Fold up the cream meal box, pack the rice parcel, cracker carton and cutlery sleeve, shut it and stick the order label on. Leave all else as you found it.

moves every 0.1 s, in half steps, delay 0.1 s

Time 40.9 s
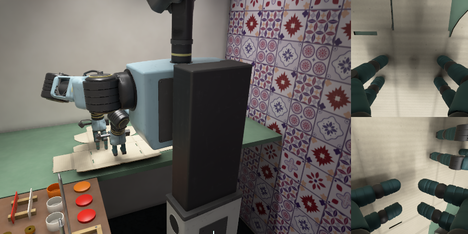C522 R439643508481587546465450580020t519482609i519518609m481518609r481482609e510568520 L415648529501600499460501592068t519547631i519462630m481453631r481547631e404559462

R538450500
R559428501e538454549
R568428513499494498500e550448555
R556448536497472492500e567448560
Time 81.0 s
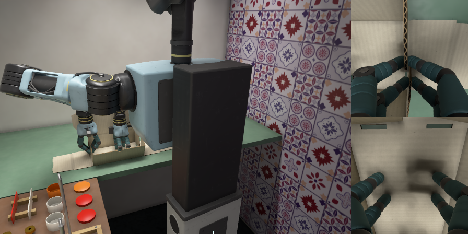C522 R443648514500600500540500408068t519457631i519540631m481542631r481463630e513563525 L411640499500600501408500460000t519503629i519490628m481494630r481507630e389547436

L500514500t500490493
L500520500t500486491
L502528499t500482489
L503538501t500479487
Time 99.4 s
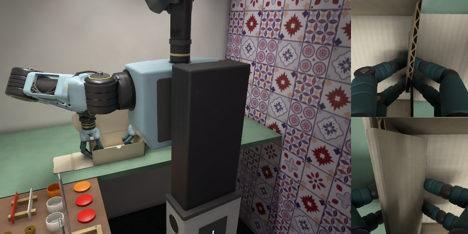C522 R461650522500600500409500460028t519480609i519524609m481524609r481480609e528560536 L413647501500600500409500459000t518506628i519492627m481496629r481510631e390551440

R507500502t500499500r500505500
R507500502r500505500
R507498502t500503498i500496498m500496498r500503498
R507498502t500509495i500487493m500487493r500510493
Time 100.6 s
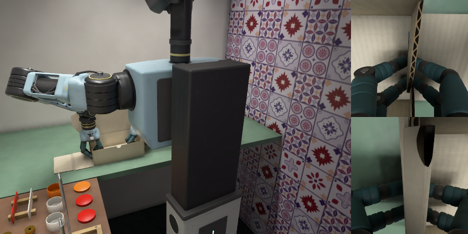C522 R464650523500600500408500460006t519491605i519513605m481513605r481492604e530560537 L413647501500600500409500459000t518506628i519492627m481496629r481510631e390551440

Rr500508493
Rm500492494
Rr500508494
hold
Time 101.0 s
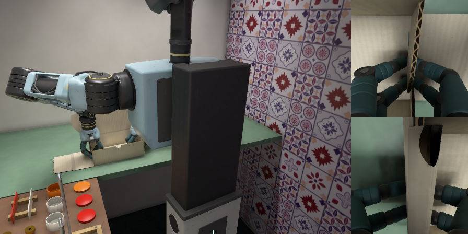C522 R464650523500600500408500460005t519491605i519512605m481513605r481492604e530560537 L413647501500600500409500459000t518506628i519492627m481496629r481510631e390551440

hold
hold
R499498498
Rt500503496
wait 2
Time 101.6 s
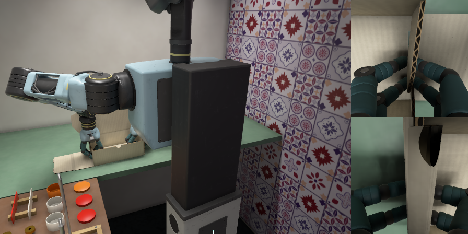C522 R464650523500600500408500460005t519491605i519512605m481512605r481492604e530560537 L413647501500600500409500459000t518506628i519492627m481496629r481510631e390551440

R499502498t500501497i500497497m500497497r500504497
R499506496t500499499i500500499m500500499r500501500
R499510496t500498500i500502501m500502501r500499501
R499514498t500498500i500503501m500503501r500498501
R500516500t500500499i500500501m500500501r500500501
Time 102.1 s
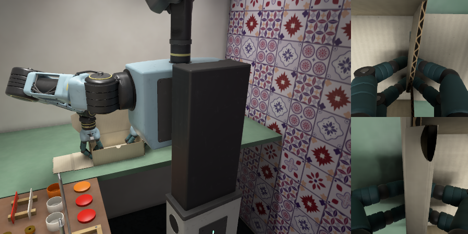C522 R463651523500600500408499460009t519489605i519515606m481515606r481490605e530561537 L413647501500600500409500459000t518506628i519492627m481496629r481510631e390551440

R502518499t500503501i500496499m500496499r500504500
R502520499t500503501i500497499m500496499e487506494
R502520499m500498499e487506494
Ri500499500m500499500
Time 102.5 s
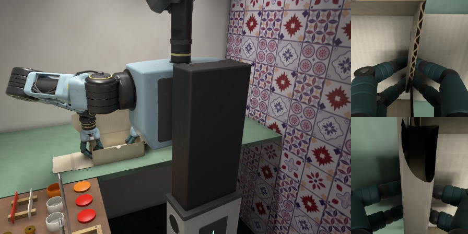C522 R463652523499600500409499460006t519491607i519513606m481513606r481491606e529560536 L413647501500600500409500459000t518506628i519492627m481496629r481510631e390551440

hold
Rr500502500
hold
hold
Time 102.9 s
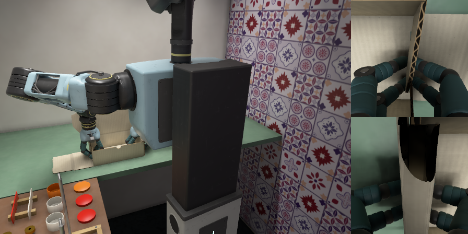C522 R463652523499600500408499460006t519491607i519513606m481513606r481491606e529560536 L413647501500600500409500459000t518506628i519492627m481496629r481510631e390551441

hold
hold
Ri500500501m500500501
Rt500500501r500501501
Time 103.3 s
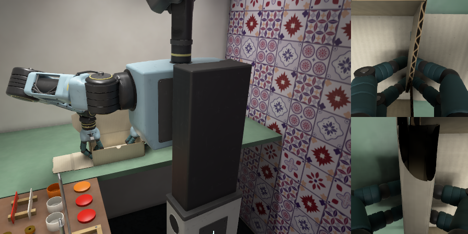C522 R463652523499600500408499460007t519491607i519513606m481513607r481491606e529560536 L413647501500600500409500459000t518506628i519492627m481496629r481510631e390551441

R501520497
R501522497
Ri500501500
R502522499m500501500
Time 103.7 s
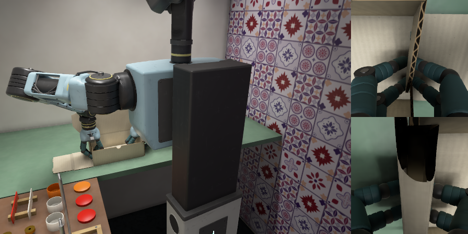C522 R463652523499600500408499460007t519490608i519514607m481514607r481491607e529560536 L413647501500600500409500459000t518506628i519492627m481496629r481510631e390551441

hold
hold
hold
hold
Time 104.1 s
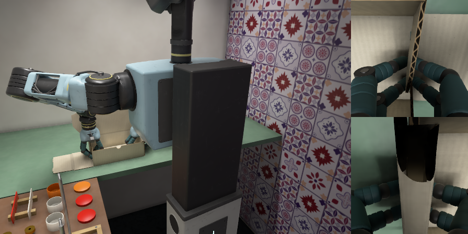C522 R463652523499600500408499460008t519490608i519515607m481515608r481491607e529560536 L413647501500600500409500459000t518506628i519492627m481496629r481510631e390551441

hold
hold
Rr500501500
hold
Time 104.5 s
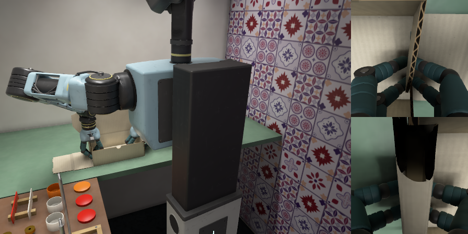C522 R463653523499600500408499460008t519490608i519515607m481515608r481491607e529560536 L413647501500600500409500459000t518506628i519492627m481496629r481510631e390551441

R502520499
R502508499r500501500
R504498499t500499500i500501500m500501500r500499500
R502490499t500496500i500504500m500504500r500496500
R502484499t500493500i500506500m500506500r500493500
R501486497t500492501i500505501m500505501r500491501
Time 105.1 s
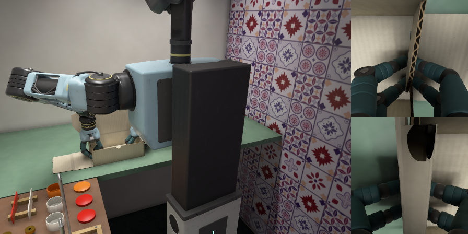C522 R463651523500600500409499460013t519488608i519517607m481517608r481488607e529560537 L413648501500600500409500459000t518506628i519492627m481496629r481510631e390551440

Rt500494501i500502501m500502501
R501498497i500500501r500496501
R499500498i500500501
R497500497
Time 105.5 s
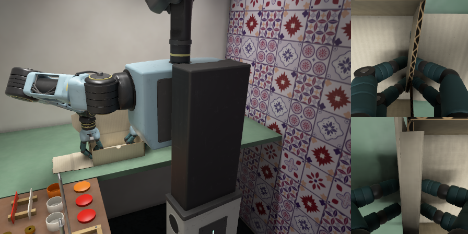C522 R463650522500600500409500460023t519481609i519520608m481520609r481481608e529559537 L413647501500600500409500459000t518506628i519492627m481496629r481510631e390551440

R494500496
hold
hold
hold
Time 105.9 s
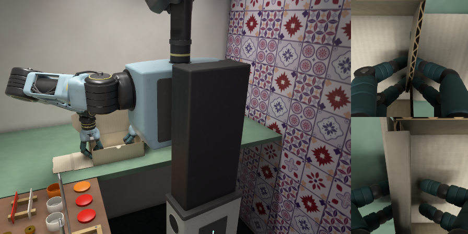C522 R462650522500600500409500460024t519480609i519520609m481520609r481481609e528559536 L413648501500600500409500459000t518506628i519492627m481496629r481510631e390551440

hold
L502506499
L502510499
L502514499
L502518499
L500522500
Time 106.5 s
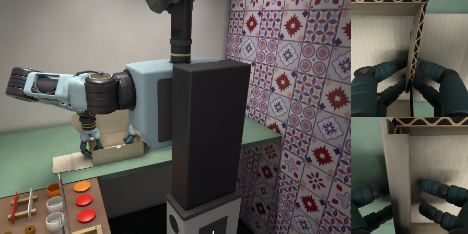C522 R462650522500600500409500460024t519480609i519520609m481520609r481481609e528559536 L413648501500600500409500459000t518506628i519492627m481496629r481509630e390551440

L499524498
L499524498t499492495
hold
hold
L499518498t499492495
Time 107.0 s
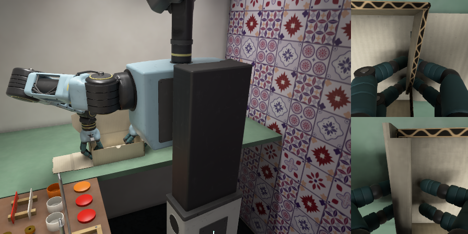C522 R462650522500600500409500460024t519480609i519520609m481520609r481481609e528560536 L413648501499600501409500459000t517506628i519492627m481496629r481509630e391552441

L499514498
L499510498
L499504496
L497500497
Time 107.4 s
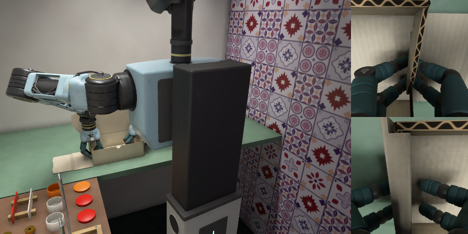C522 R462650522500600500409500460024t519480609i519520609m481520609r481481609e528560536 L413648501500600501409500459000t516506627i519493627m481496629r481509630e390552440

L497498497
L499498498
Lt499492495
hold
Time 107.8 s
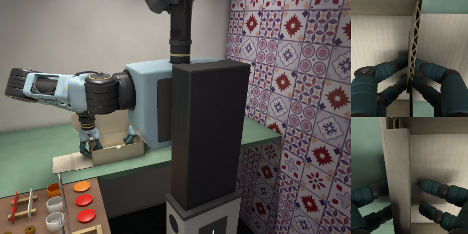C522 R462650522500600500409500460024t519480609i519520609m481520609r481481609e528559536 L412648501500600500409500459000t516506627i519493627m481495629r481509630e390551440

hold
R504500501t500505500i500495500m500495500r500504500 Lt499493495
hold
R506500500t500505500i500495500r500504500
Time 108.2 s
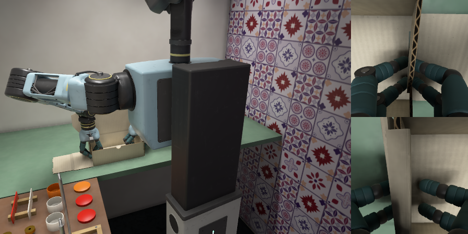C522 R462650522500600500409500460017t519484609i519517609m481517609r481483609e529559536 L412648501500600500409500459000t515507626i519493626m481495629r481509630e390551440

R506498500t500505500i500495500m500495500r500504500
R507498502t500505500i500495500r500504500
R507498502t500505500i500495500m500496500r500504500
R507500502t500499500i500498500m500496500r500504500
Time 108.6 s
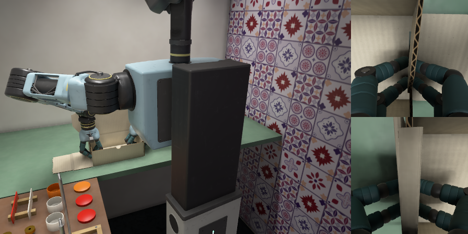C522 R463650522500600500409500460007t519489609i519512609m481513609r481487608e529559537 L412648501500600500409500459000t514507626i519493626m481495629r481509630e390551440

R507500502t500498500i500501500m500500501r500504501
Rm500501500r500504501
Rt500507495i500490493m500491493r500508494
Rt500513490i500481485m500482485r500515486
